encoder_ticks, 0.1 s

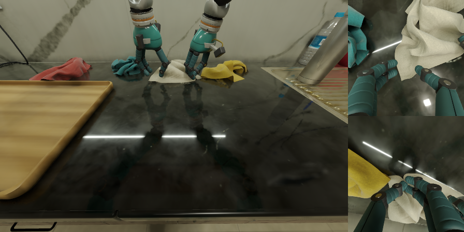R joints 86 27 -78 47 91 -66 -87, 636 -75 870, 18 17 -97, -55 83 5, 0, tips 0 -5 146, 12 6 147, -12 3 147. L joints 88 27 -81 53 -95 69 -68, 626 73 883, 21 -5 -98, -39 -92 -4, 36, tips 0 28 145, 12 -26 147, -12 -26 147. Torso joints 487. Base. Head 0 42. Camera 191 0 1051, 74 0 -67, 0 -100 0
3023,2352,1163,2579,3082,1301,1055,0,0,-5,146,12,6,147,-12,3,147,3054,2358,1126,2653,967,2829,1272,36,0,28,145,12,-26,147,-12,-26,147,487,0,0,2048,2048,2527

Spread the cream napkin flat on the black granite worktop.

3021,2350,1162,2575,3081,1302,1053,0,0,18,133,12,-11,138,-12,-16,137,3059,2337,1129,2612,979,2847,1283,39,0,29,145,12,-28,147,-12,-27,147,487,0,0,2048,2048,2526
